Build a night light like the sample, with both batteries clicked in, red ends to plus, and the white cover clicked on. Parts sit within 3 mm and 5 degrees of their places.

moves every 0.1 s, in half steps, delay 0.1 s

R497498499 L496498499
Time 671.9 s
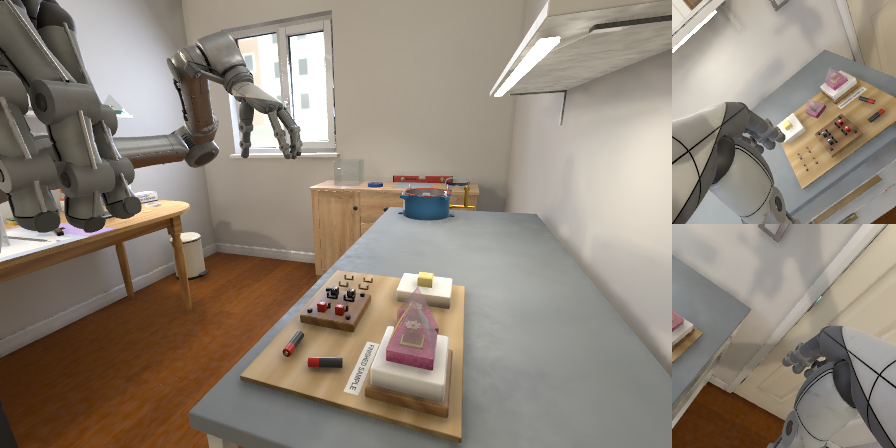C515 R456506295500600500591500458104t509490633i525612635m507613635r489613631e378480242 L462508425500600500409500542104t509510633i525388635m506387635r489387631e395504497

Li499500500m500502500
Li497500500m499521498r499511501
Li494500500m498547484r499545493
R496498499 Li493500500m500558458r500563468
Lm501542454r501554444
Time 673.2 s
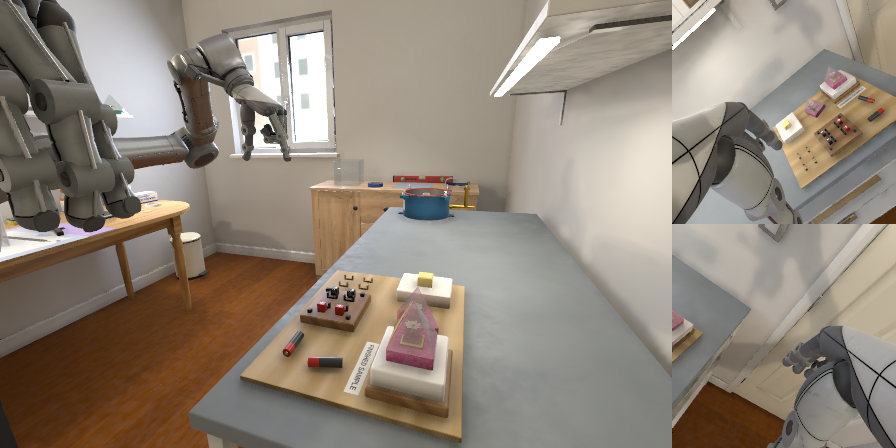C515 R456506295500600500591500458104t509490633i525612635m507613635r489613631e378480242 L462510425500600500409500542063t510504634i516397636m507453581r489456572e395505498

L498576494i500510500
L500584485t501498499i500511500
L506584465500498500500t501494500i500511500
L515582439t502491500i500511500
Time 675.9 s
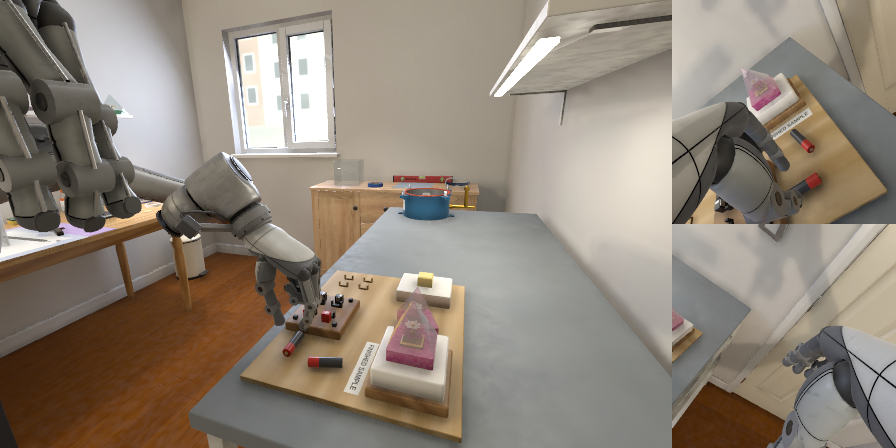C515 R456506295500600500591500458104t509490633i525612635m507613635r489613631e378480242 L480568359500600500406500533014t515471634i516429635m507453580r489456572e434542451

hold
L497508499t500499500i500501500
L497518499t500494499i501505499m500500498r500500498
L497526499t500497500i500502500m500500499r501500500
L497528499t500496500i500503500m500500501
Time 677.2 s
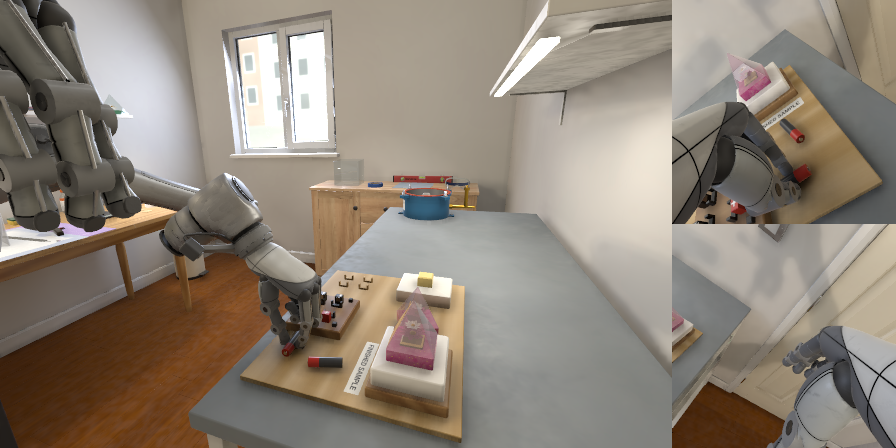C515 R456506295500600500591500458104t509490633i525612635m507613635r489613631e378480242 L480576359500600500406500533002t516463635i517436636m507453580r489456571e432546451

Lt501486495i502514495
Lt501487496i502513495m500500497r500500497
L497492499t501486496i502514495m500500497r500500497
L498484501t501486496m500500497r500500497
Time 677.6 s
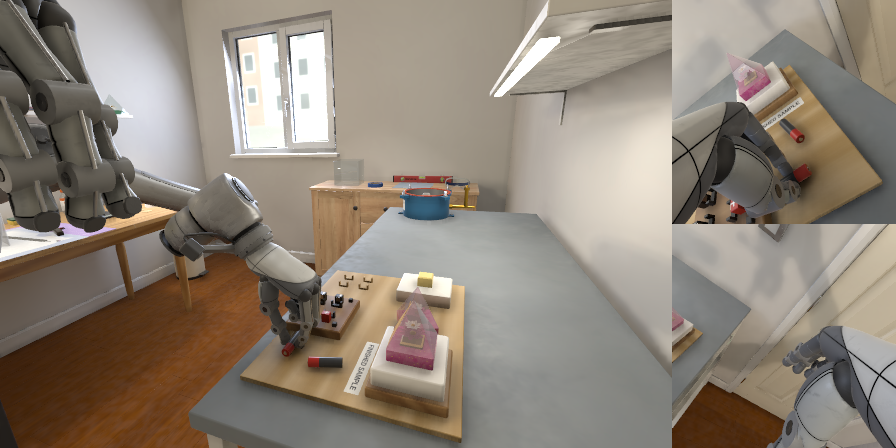C515 R456506295500600500591500458104t509490633i525612635m507613635r489613631e378480242 L480576359500600500406500533000t517462634i517438635m507453576r489456568e432546451

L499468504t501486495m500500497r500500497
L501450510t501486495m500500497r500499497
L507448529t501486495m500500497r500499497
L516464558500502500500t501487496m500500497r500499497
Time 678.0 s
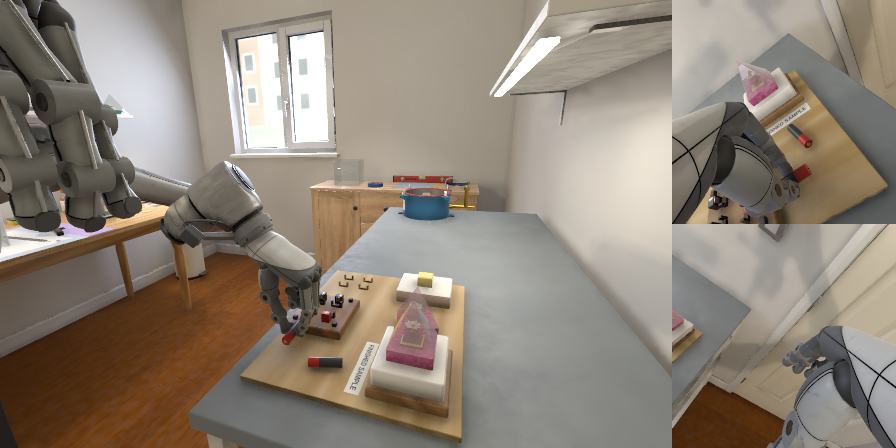C515 R456506295500600500591500458104t509490633i525612635m507613635r489613631e378480242 L481569360500600500406500533000t517461634i517438635m507452573r489456565e433543452

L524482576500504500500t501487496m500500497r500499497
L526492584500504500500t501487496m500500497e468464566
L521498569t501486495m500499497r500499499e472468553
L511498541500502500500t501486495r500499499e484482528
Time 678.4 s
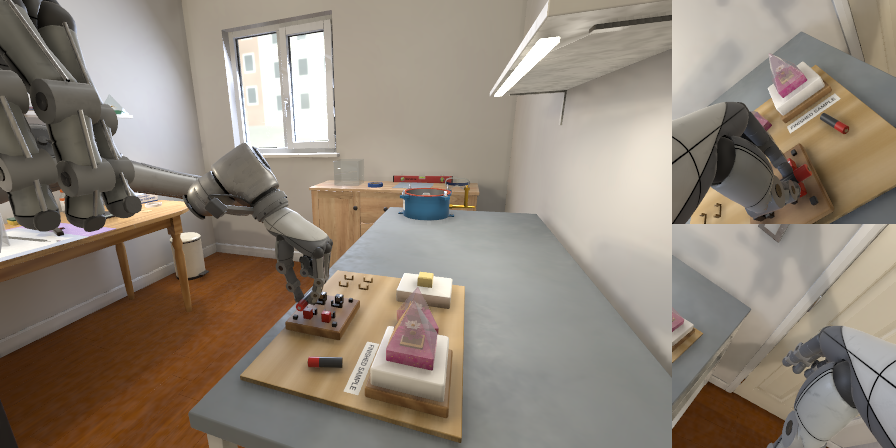C515 R456506295500600500591500458104t509490633i525612635m507613635r489613631e378480242 L486565375500600500407500535000t517462634i517438635m507452569r489455561e428535465

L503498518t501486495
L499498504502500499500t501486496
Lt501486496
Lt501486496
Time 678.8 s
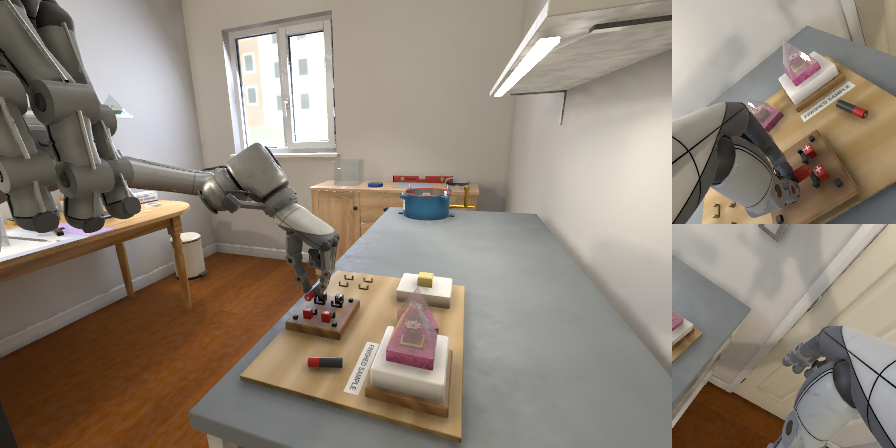C515 R456506295500600500591500458104t509490633i525612635m507613635r489613631e378480242 L488565381500600501407500536001t517462634i517438635m507451567r489454560e426532469

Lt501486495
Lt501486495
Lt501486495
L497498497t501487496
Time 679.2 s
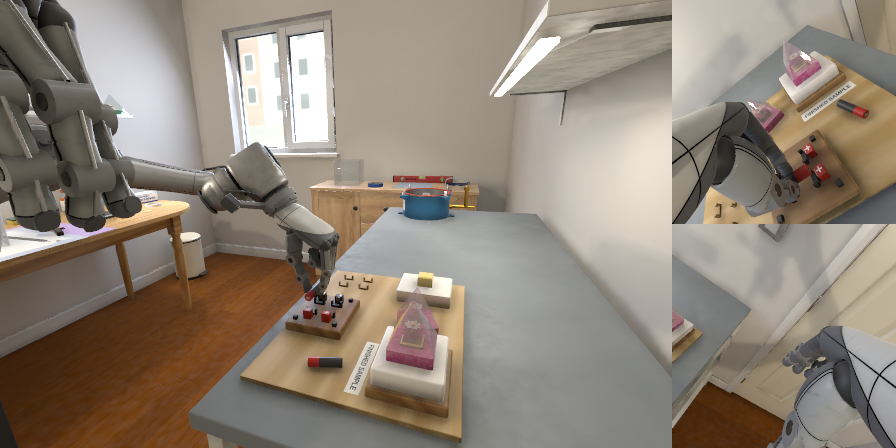C515 R456506295500600500591500458104t509490633i525612635m507613635r489613631e378480242 L488565381500600501407500536001t517461634i517438635m507451567r489454560e426532469

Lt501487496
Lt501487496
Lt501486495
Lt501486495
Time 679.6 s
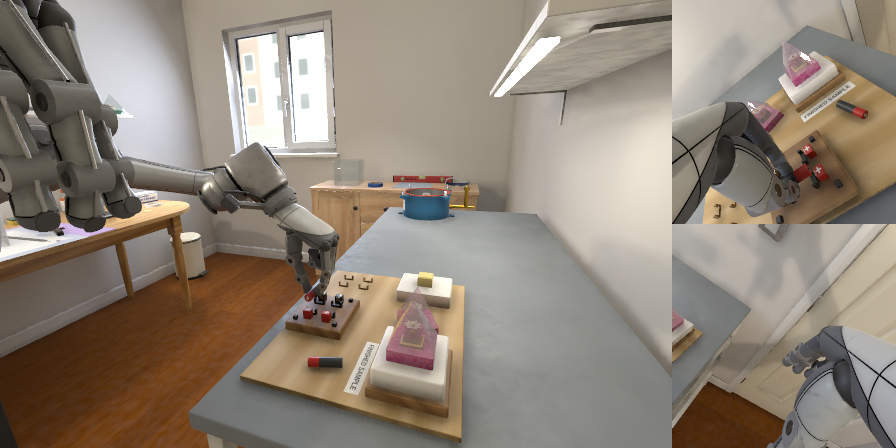C515 R456506295500600500591500458104t509490633i525612635m507613635r489613631e378480242 L488565381500600501407500536001t517462634i517438635m507451567r489454560e426532469

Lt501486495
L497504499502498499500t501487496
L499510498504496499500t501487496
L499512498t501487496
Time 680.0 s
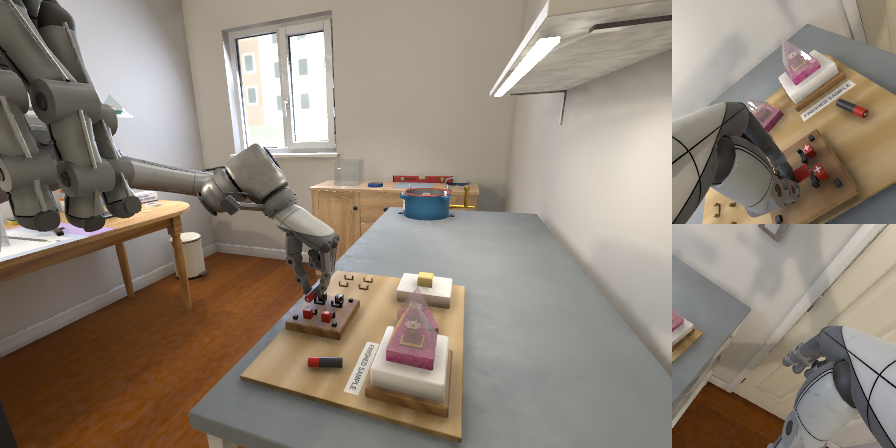C515 R456506295500600500591500458104t509490633i525612635m507613635r489613631e378480242 L488566381500600502406500535001t517462634i517438635m507451567r489454560e426533469

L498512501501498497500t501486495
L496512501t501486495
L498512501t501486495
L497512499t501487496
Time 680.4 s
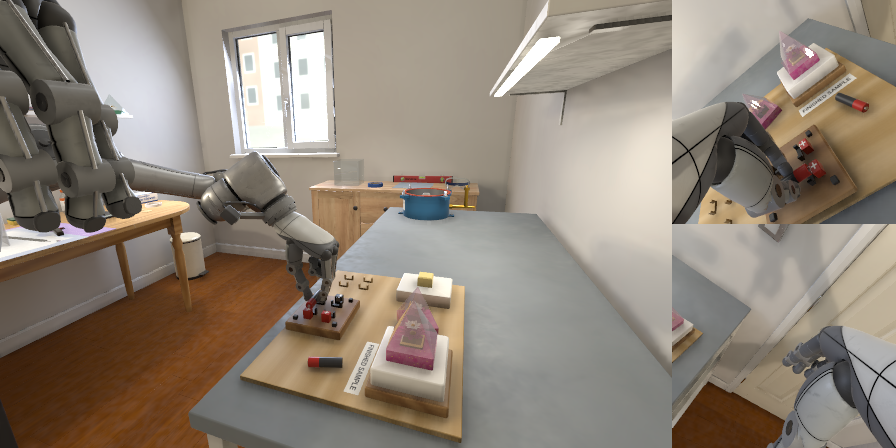C515 R456506295500600500591500458104t509490633i525612635m507613635r489613631e378480242 L488569381501600502406500534001t517461634i517438635m507451567r489454560e426535468

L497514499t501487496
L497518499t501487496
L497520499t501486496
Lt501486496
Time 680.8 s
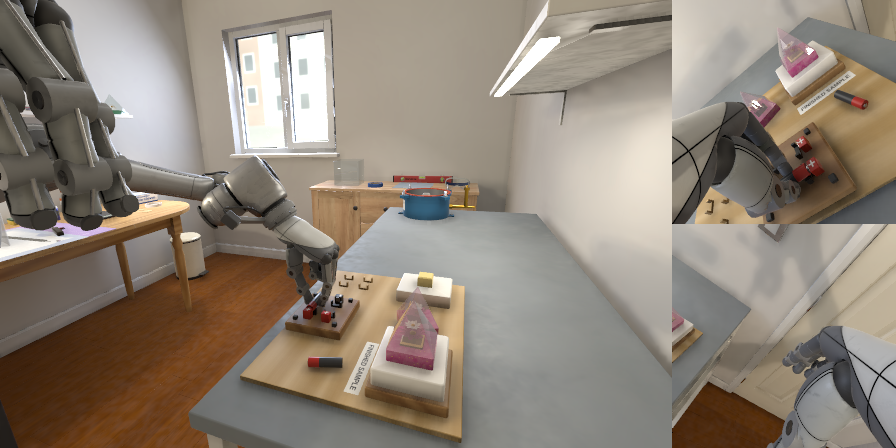C515 R456506295500600500591500458104t509490633i525612635m507613635r489613631e378480242 L488571381502600502406501534001t517462634i517438635m507451567r489454560e425536468

Lt501486495
Lt501486495
Lt501486495
Lt501490497i502510497
L496506499t500496499i500503499
L496500499t500500501i500499500
L497498499t500501500
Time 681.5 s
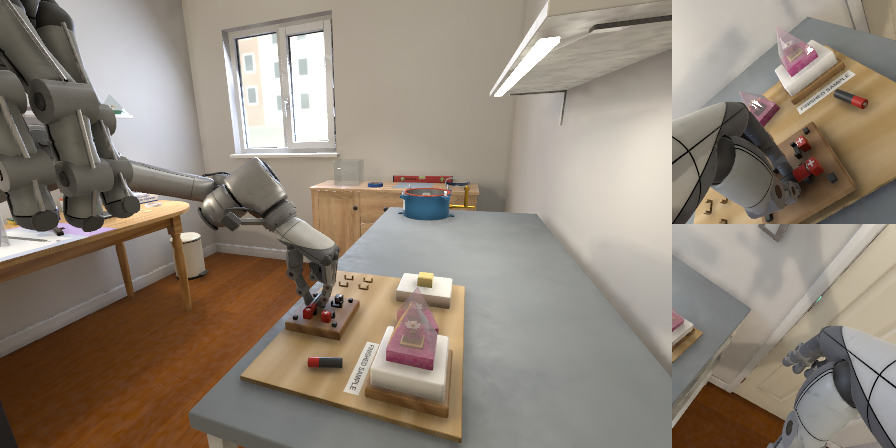C515 R456506295500600500591500458104t509490633i525612635m507613635r489613631e379480242 L488571381502600502406501534002t516462634i517437635m507451567r489454560e425536468

L497496499t500501500i500499500
L496490499t500501499
L496482499
L497472499500502500500t499504500i499496500
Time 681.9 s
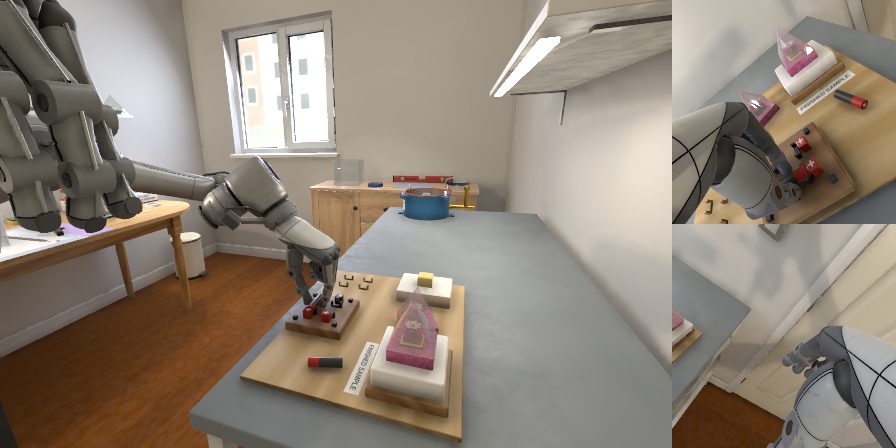C515 R456506295500600500591500458104t509490633i525612635m507613635r489613631e378480242 L488570381501600502406500534004t516464634i517436635m507451567r489454560e426535468

L498468494500506500500t499506500i499493500m500501505r500502505
L499478484500516500500
L502490472500530500500m500501508r500500507
L504496459500546500500r500501506
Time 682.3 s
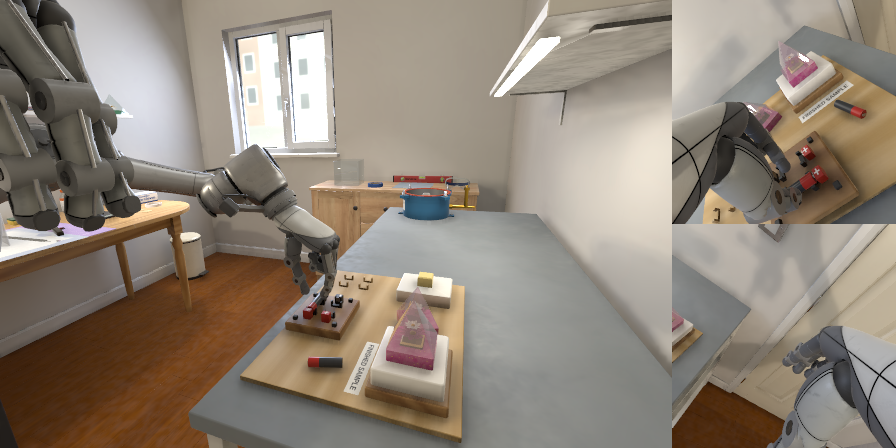C515 R456506295500600500591500458104t509490633i525612635m507613635r489613631e378480242 L488565379501600502408500540012t515469634i516430635m507452571r489455564e427533468

L505498448498558501500m499499504r500501506
L506498444498562501500m499500502
L506496444498564501500m500500502
L505496442498564501500m500500502
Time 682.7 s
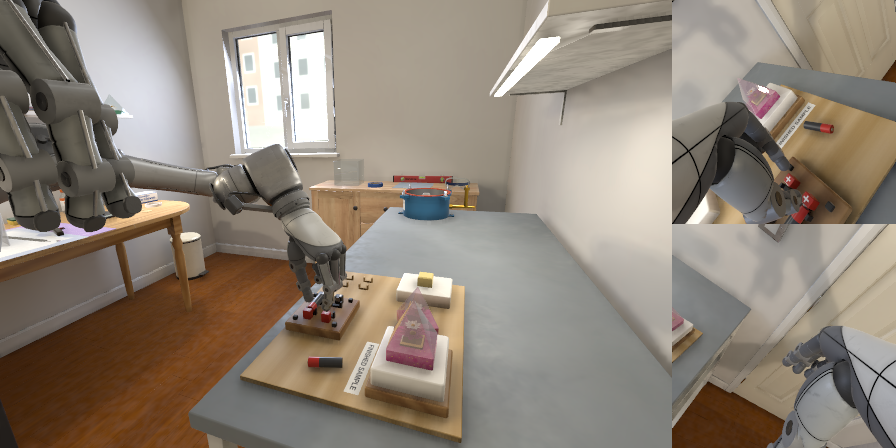C515 R456506295500600500591500458104t509490633i525612635m507613635r489613631e378480242 L490565369501600502431500572014t515470634i516429636m507452576r489456571e431531464

L505498442499564503500m500500502
L507498441499566503500m500500502
L508498443498564501500m500500502
L504504451498556501500
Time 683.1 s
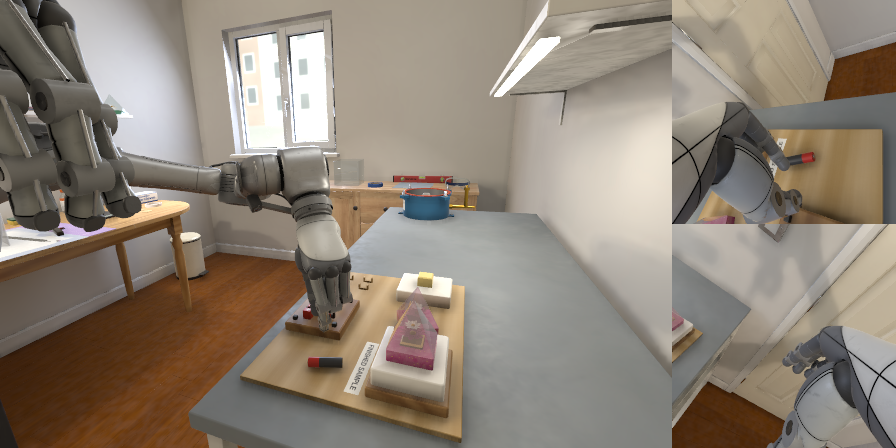C515 R456506295500600500591500458104t509490633i525612635m507613635r489613631e378480242 L492565355500600501478499598013t515470634i516429636m507453579r489456571e440528449

L502508460498546501500
L500508473500530500500
L500504485500516500500
L498502494
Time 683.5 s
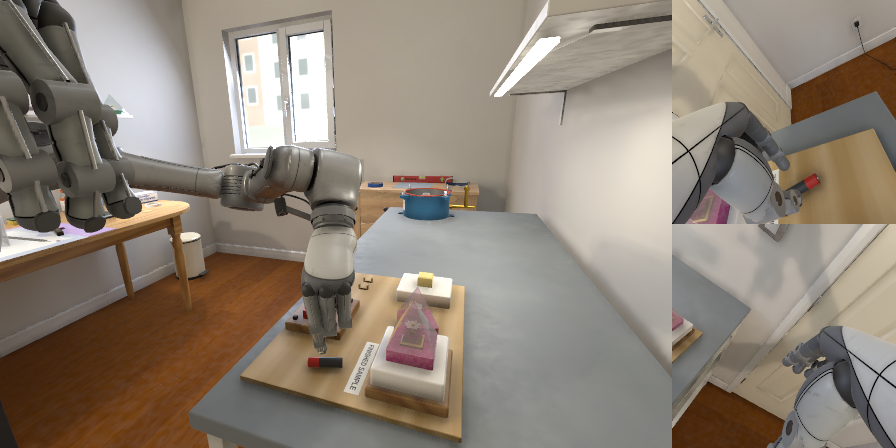C515 R456506295500600500591500458104t509490633i525612635m507613635r489613631e378480242 L493567347500600500508500600013t515470634i516429636m507453580r489456571e444529440

L497498499
hold
hold
hold
L498508501i500501500
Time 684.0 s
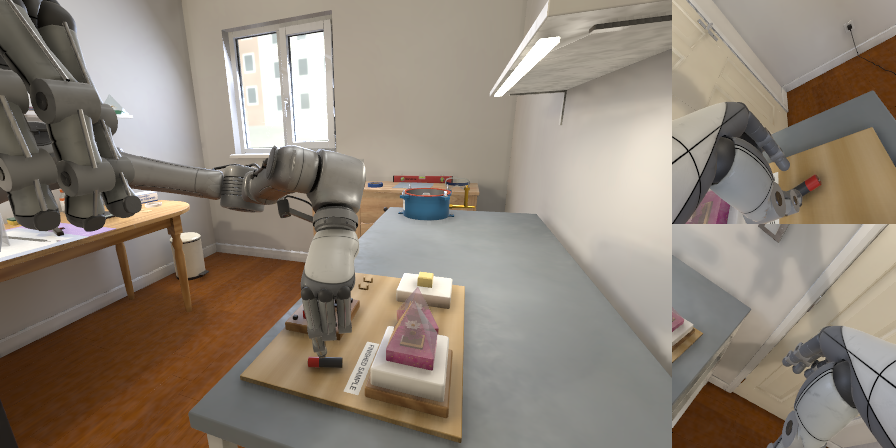C515 R456506295500600500591500458104t509490633i525612635m507613635r489613631e378480242 L493568347500600500509500600013t515470634i516429636m507453580r489456571e444529439

L498520501t500498500i500504499
L497528499t500494499i501508498m500500498r500500498
L497528499t500499500i500503500m500500501r500500501
L497522499t500498501i500502501m500500501r500500501
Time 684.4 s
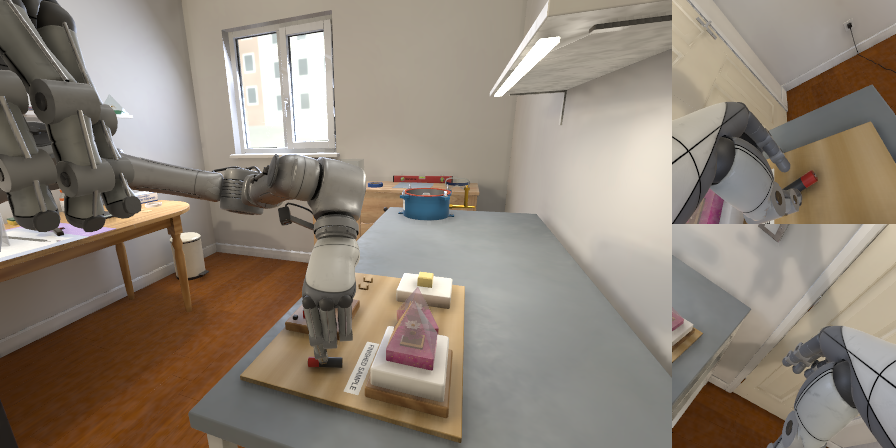C515 R456506295500600500591500458104t509490633i525612635m507613635r489613631e378480242 L493572347500600500509500600010t516468634i517432635m507453580r489456571e443531439

L497516499t500499501i500501501r500500501
Lt500497500i500504500
Lt501495500i501505500
Lt501495500i501505500
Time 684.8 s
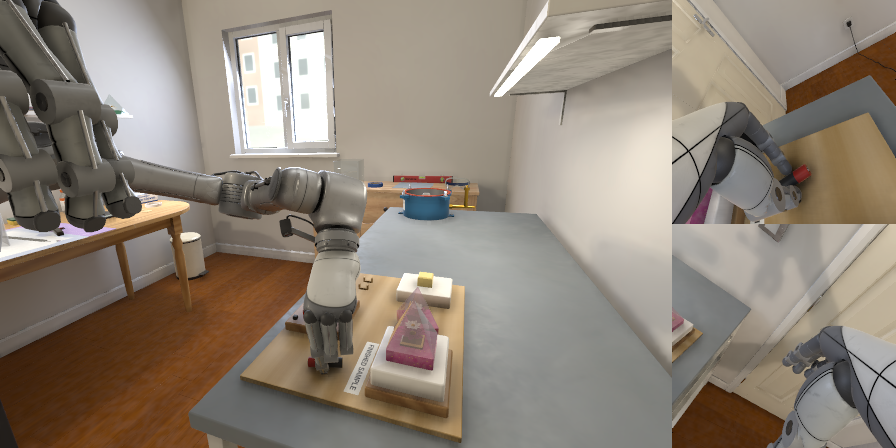C515 R456506295500600500591500458104t509490633i525612635m507613635r489613631e378480242 L493576347500600500509500600005t516466634i517436635m507453580r489456571e443533439

Li501505500
Lt500496498i500505498m500500499
Lt500491497i501510496m500500497r500500497
Lt501486495i502514494m500500496
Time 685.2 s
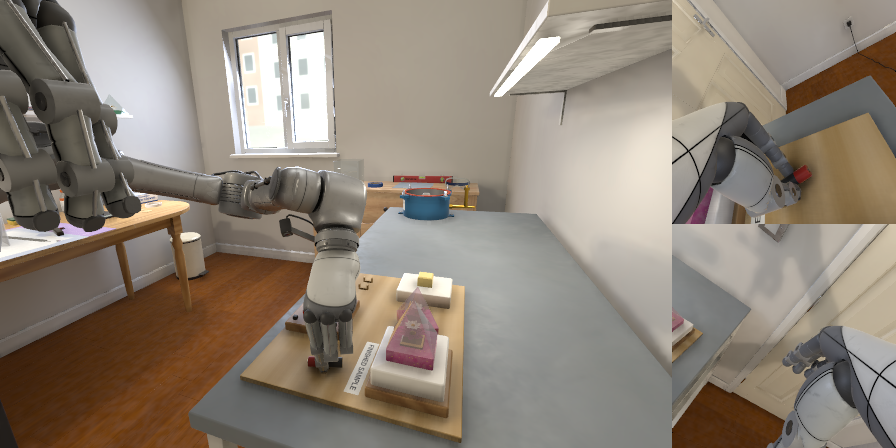C515 R456506295500600500591500458104t509490633i525612635m507613635r489613631e378480242 L493575347500600500509500600002t516464635i517438636m507453580r489456571e443533439

L497490499t501486495i502512495r500500497
L497480499t501485495i502513495m500500497r500500497
L496460501500496500500t501486496m500500497r500500497
L497446505500492500500t501486496m500500497r500500497
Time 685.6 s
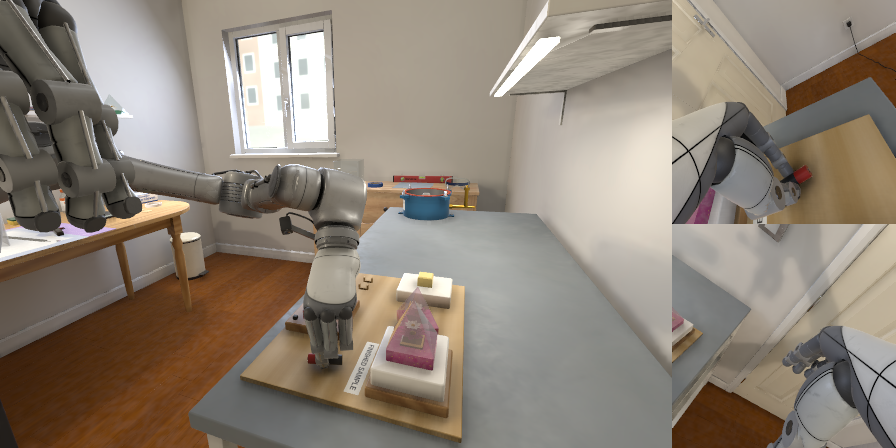C515 R456506295500600500591500458104t509490633i525612635m507613635r489613631e378480242 L493574347500600500509500600001t516463634i517439635m507453576r489456568e443532439

L499454517500480500500t501486496m500500497r500499497
L500470527500466500500t501486496m500500497r500499497
L501486537500454500500t501486496m500500497r500499497
L502494546500444500500t501486496m500500497r500499497
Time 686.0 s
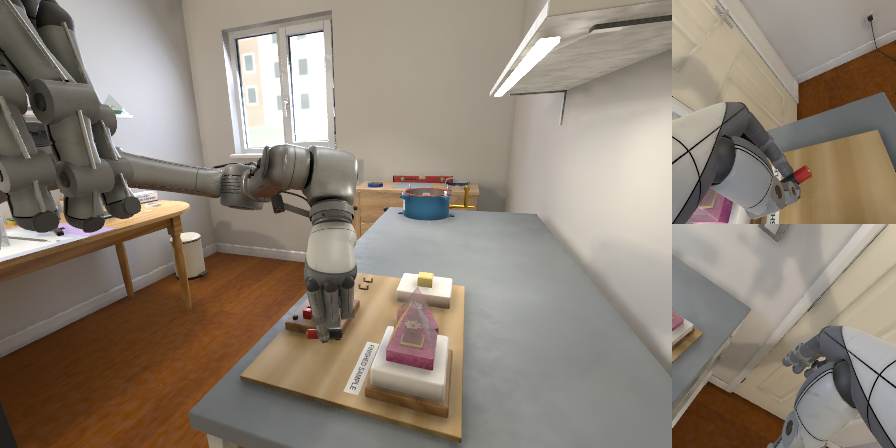C515 R456506295500600500591500458104t509490633i525612635m507613635r489613631e378480242 L493565352500600500489500599001t516463634i517439635m507452572r489455563e441528448

L501498550500440500500t501486495m500500497
L501498550500438500500t501486495m500499497r500499499
L503498549502438499500t501486495r500499499
L502500547502438499500t501487496
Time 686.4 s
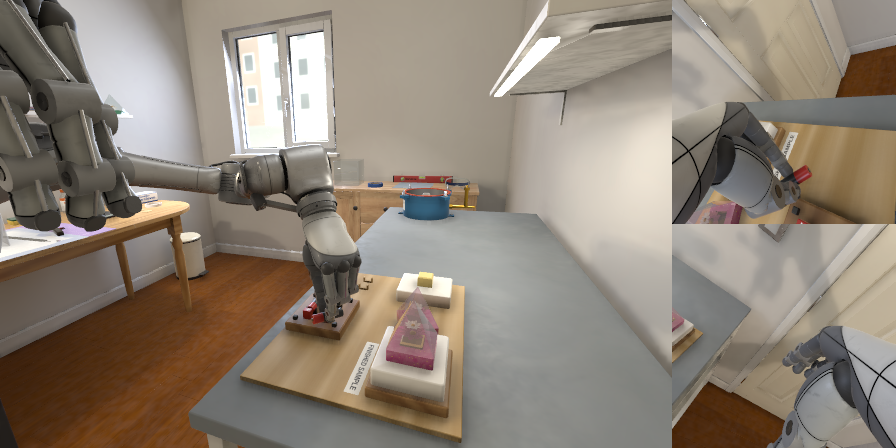C515 R456506295500600500591500458104t509490633i525612635m507613635r489613631e378480242 L494565363499600500447500585001t516463634i517439635m507452568r489454561e435529459

L502498547500438500500t501486496
L502498547500440500500t501486496
L500498542502448499500t501486496
L500498534502456499500t501486495
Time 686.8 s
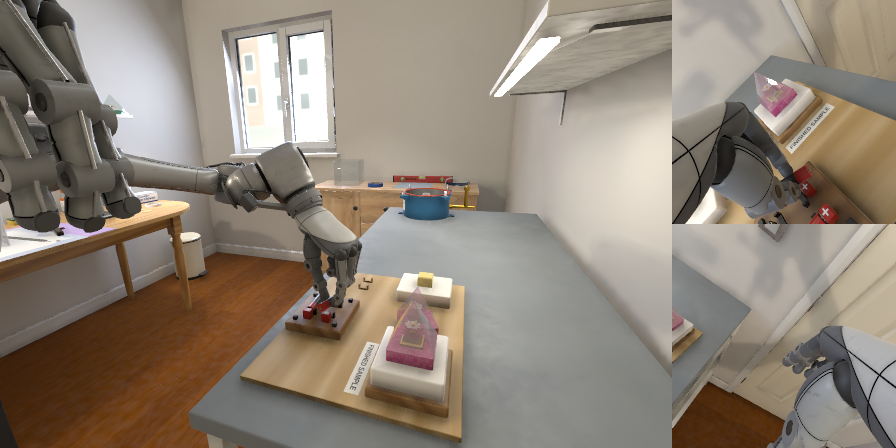C515 R456506295500600500591500458104t509490633i525612635m507613635r489613631e378480242 L496565372500600500418500557002t516463634i517439635m507451568r489454560e431530463

L500498521500472500500t501486495
L499500509500486500500t501486495
L497498503502494499500t501486496
Lt501486496
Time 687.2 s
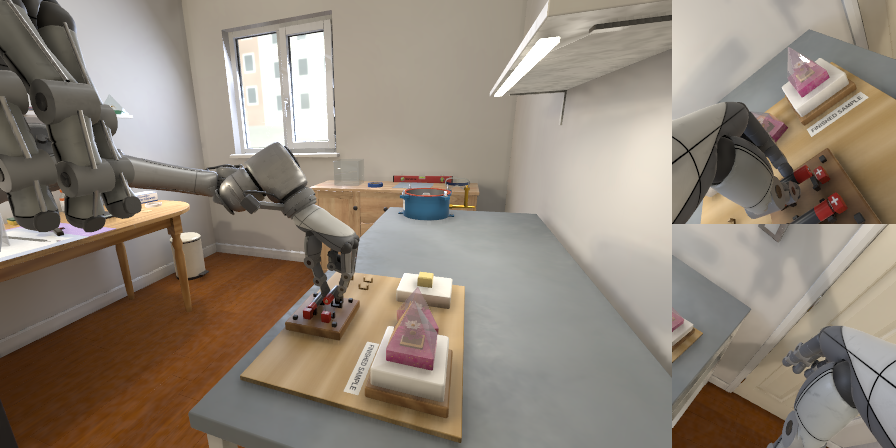C515 R456506295500600500591500458104t509490633i525612635m507613635r489613631e378480242 L496565377500600499407500537001t516463634i517439635m507451568r489454560e430531464

Lt501486496
L497498499t501486495
Lt501486495
L497504499502498499500t501486495
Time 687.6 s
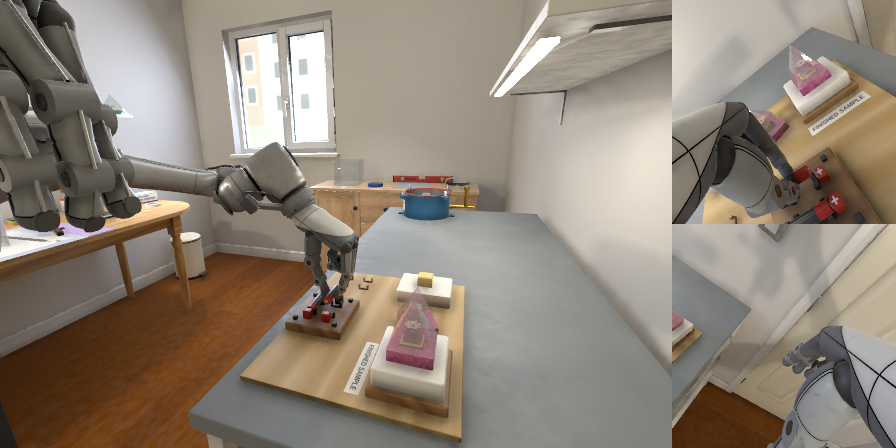C515 R456506295500600500591500458104t509490633i525612635m507613635r489613631e378480242 L496565377500600500407500536001t516463634i517439635m507451568r489454560e430531464

L497508499504496499500t501486496
L497512499504496499500t501486496
L497512499t501486496
L497512499t501486495
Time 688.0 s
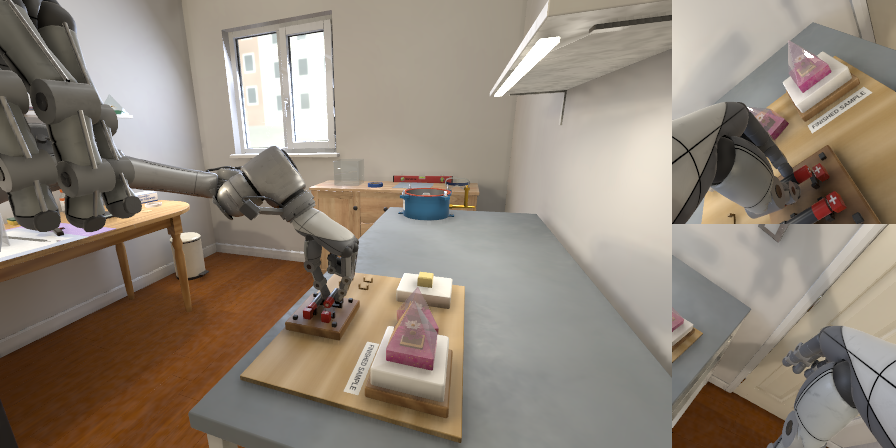C515 R456506295500600500591500458104t509490633i525612635m507613635r489613631e378480242 L496567377500600502406500534001t516463634i517439635m507451568r489454560e431533463

L497512499t501486495
L497512499t501486495
L496514499t501486496i502513496
L496516499t501486496
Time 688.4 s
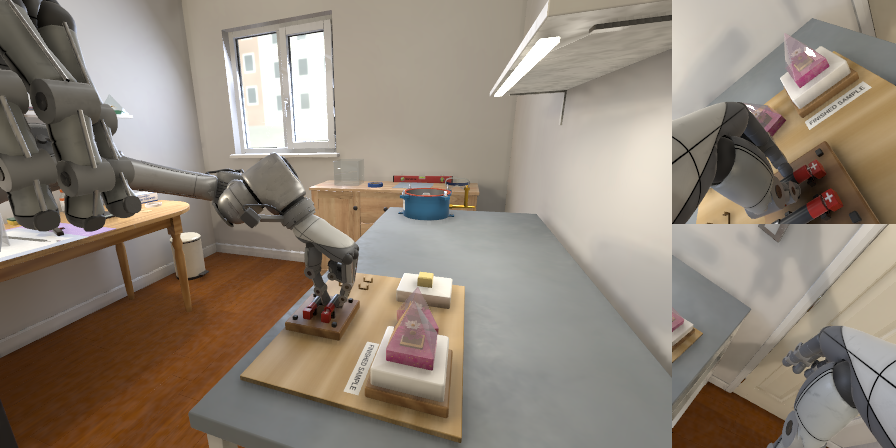C515 R456506295500600500591500458104t509490633i525612635m507613635r489613631e378480242 L496570377501600502406500534001t516463634i517439635m507451568r489454560e430534463

L497518499t501486495
L498514501t501487495
Lt501486495
Lt501486496
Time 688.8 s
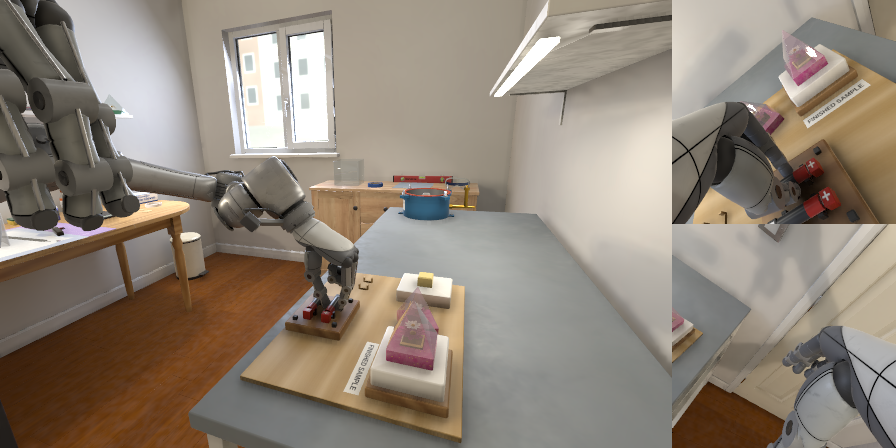C515 R456506295500600500591500458104t509490633i525612635m507613635r489613631e378480242 L496571377501600502406500534002t516463634i517439635m507451568r489454560e430535463

Lt501486496
Lt501489497i502510497
L496506499t500496499i500503499
L496502499t500500499i500499500
L498500501t500501500
L498496501t500501500i500499500
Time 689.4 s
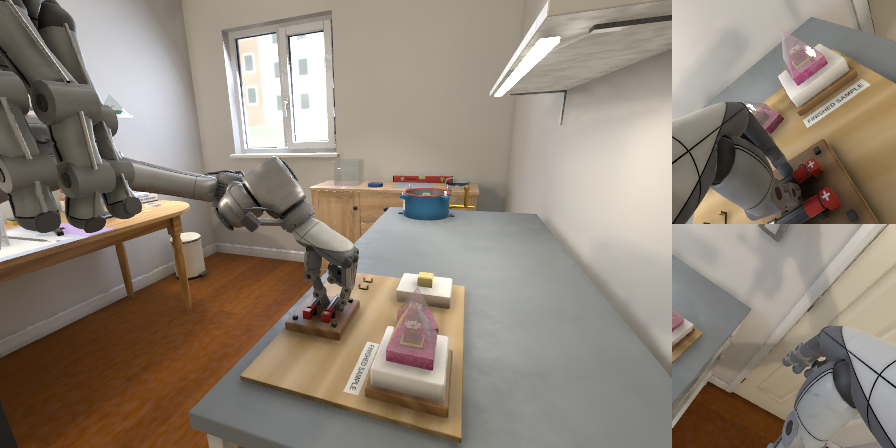C515 R457506295500600500591500458104t509490633i525612635m507613635r489613631e378480242 L496571377500600502406500534004t516464634i517437636m507451568r489454560e430535463

L496486499t500501500
L496476499t500501500i500499500
L503460501t499504500i499495500m500500501r500501501
L513448507t499508500i499490500m500502504r500502505
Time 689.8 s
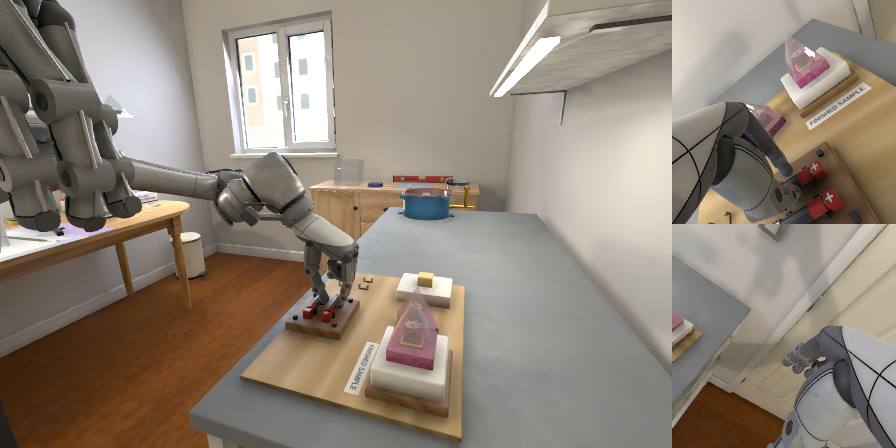C515 R456506295500600500591500458104t509490633i525612635m507613635r489613631e378480242 L496567377500600502406500534007t516466634i517436636m507451568r489454560e431533463

L539458517t498511500i499487500m500503506r500501506
L566478530t498511500i499488500m500500506r500501506
L590492541498502501500t499507500i500492500m500500504r500501506
L605496547t500502501r500501505
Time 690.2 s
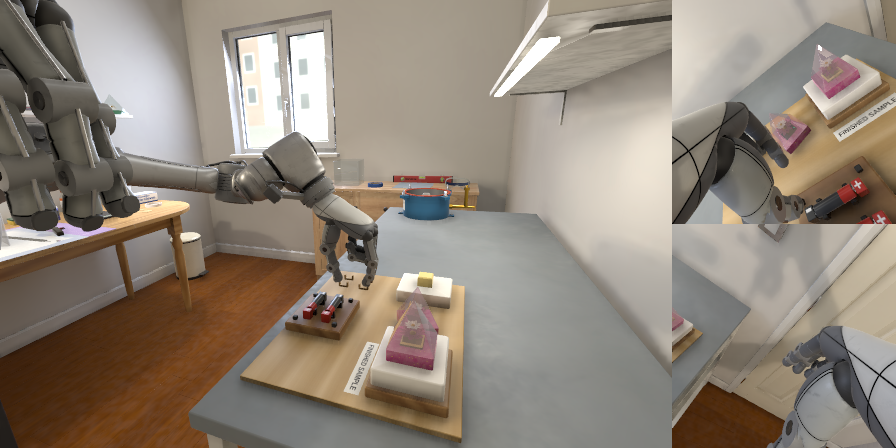C515 R456506295500600500591500458104t509490633i525612635m507613635r489613631e378480242 L510561384500600502406499534025t514478634i516421636m507453575r489456568e433528461

L612496549497502499500m499500505
L610496550499504498500t500499500
L600498545r500500501
L583498537499502496500
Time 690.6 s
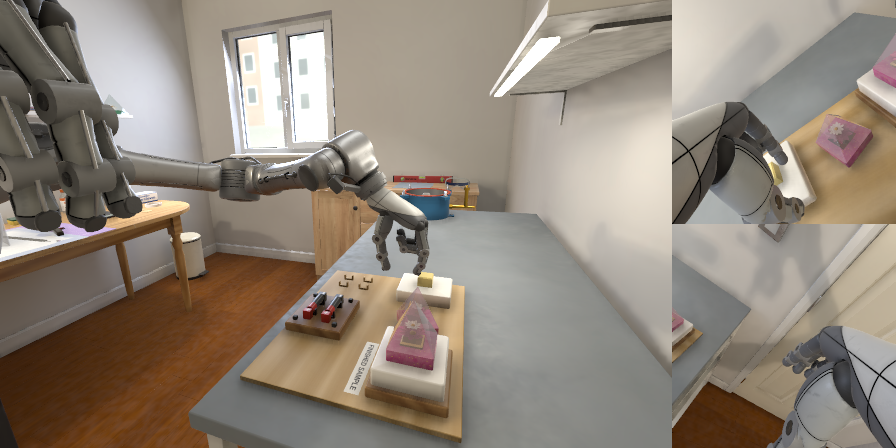C515 R456506295500600500591500458104t509490633i525612635m507613635r489613631e378480242 L531561393499600501407498536025t514478634i516420636m506453579r489456571e437526456

L554498525m500500501
L525496513
L508498504
hold
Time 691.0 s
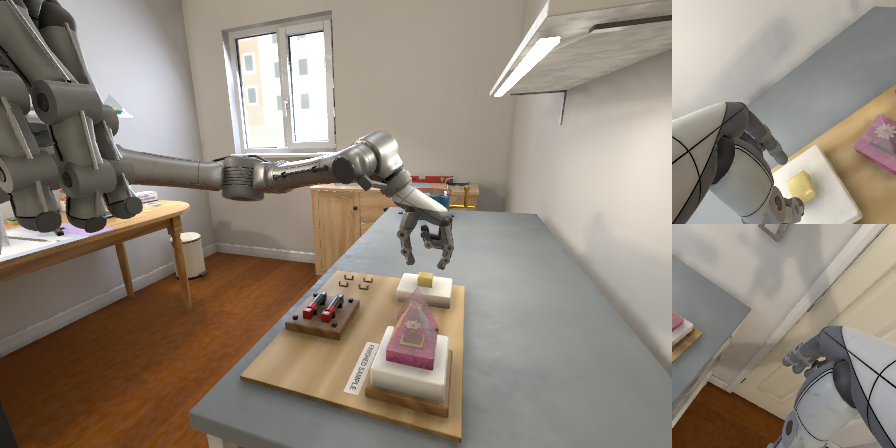C515 R456506295500600500591500458104t509490633i525612635m507613635r489613631e378480242 L542561398500600500407500537025t514478634i516420636m506453580r489456571e441524449

L497498499
hold
Lt500499500i500503500
L497508499t500497500i500504500
L497520499t501492499i501509499m500500498r500500498e502504493
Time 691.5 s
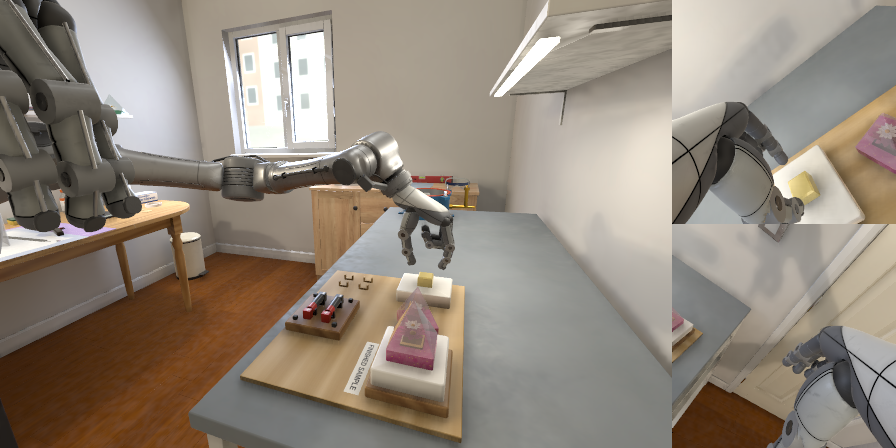C515 R456506295500600500591500458104t509490633i525612635m507613635r489613631e378480242 L542562398500600500407500537024t514477634i517422636m506453580r489456571e441525449

L497528499t500498500i499503500m500500501r500501500
L496528499t500497500i499504500m500500501r500500501
L496524499t500498501i499504500r500500501
L496516499i500506500
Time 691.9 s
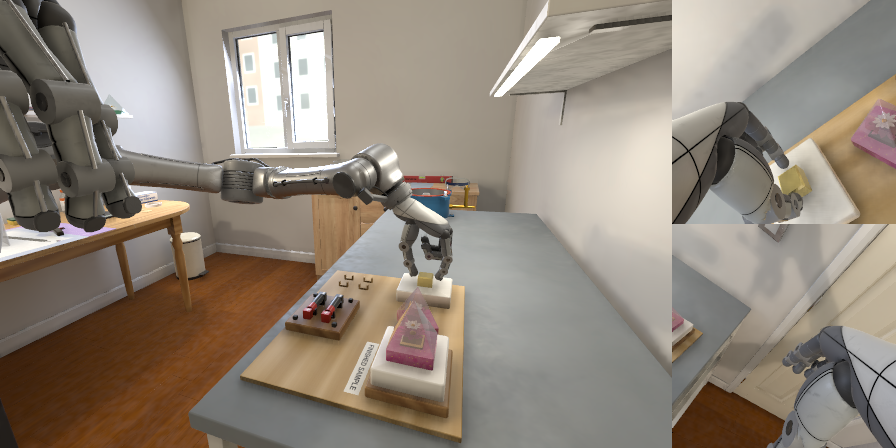C515 R456506295500600500591500458104t509490633i525612635m507613635r489613631e378480242 L542568397500600500407500537017t515473634i516426636m507453580r489457572e441526449

L497506499t501496500i501506500
Lt501495500i500501500
Lt501494499i501505499m500500499
Lt501488497i501512496m500500497r500500497
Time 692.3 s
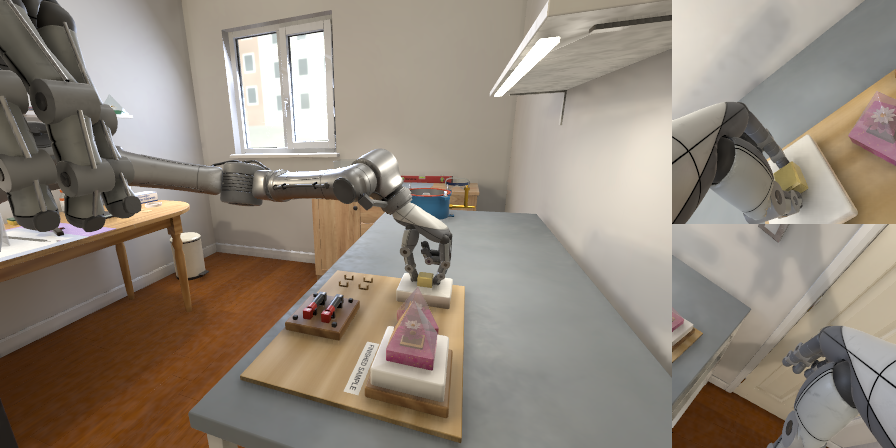C515 R456506295500600500591500458104t509490633i525612635m507613635r489613631e378480242 L542569397500600500407500537013t515470635i517429636m507453580r489457571e440528449

Lt501483495i502519494m500500496
Lt501483495r500500497
Lt502482495m500500497r500500497
Lt502482495m500500497r500500497
Lt501482495m500500497r500500497
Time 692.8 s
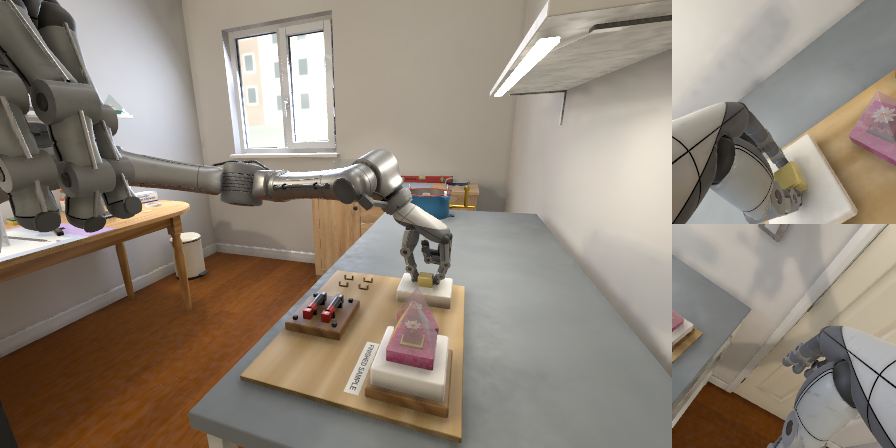C515 R456506295500600500591500458104t509490633i525612635m507613635r489613631e378480242 L542570397500600500407500537012t515469634i516431635m507453576r489456567e440528449

L496496501t501482495m500500497r500499497
Lt501482495m500500497r500499497
Lt501482495m500500497r500499497
Lt501482495m500500497r500499497
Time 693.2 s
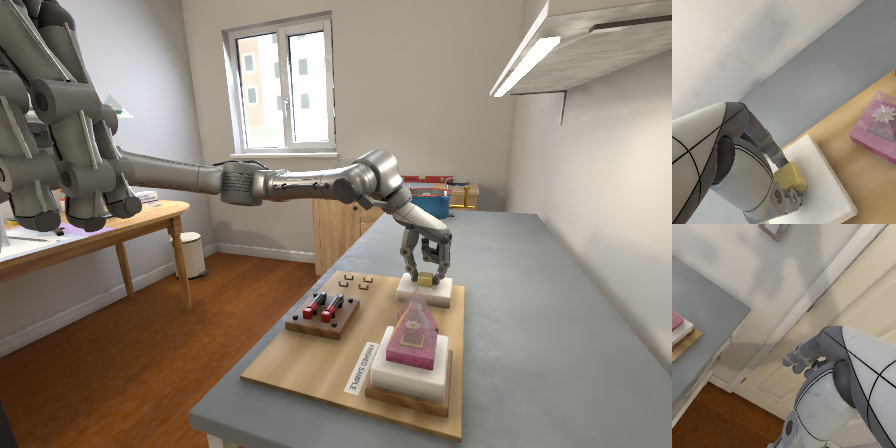C515 R456506295500600500591500458104t509490633i525612635m507613635r489613631e378480242 L542570398500600500407500537012t515469634i516431635m507453573r489456564e440528449

Lt501482495m500500497
L496490499t501482495m500499497r500499498
L496482499t501482495r500499499
L495466497500502500500t501482495m500499499
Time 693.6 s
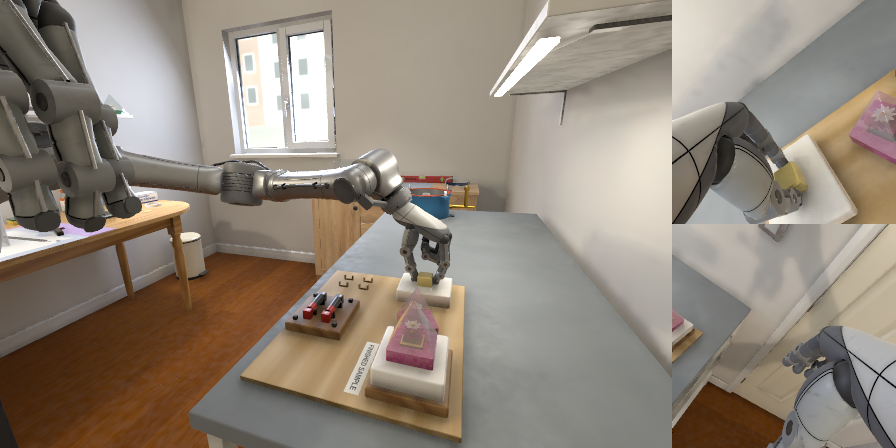C515 R456506295500600500591500458104t509490633i525612635m507613635r489613631e378480242 L542569398500600500407500537012t515469634i516431635m507452568r489454560e440527449

L492448496500504500500t501482495r500499500
L481442493500514500500t501482495
L464454486500528500500t501482495
L448470481500544500500t501482495
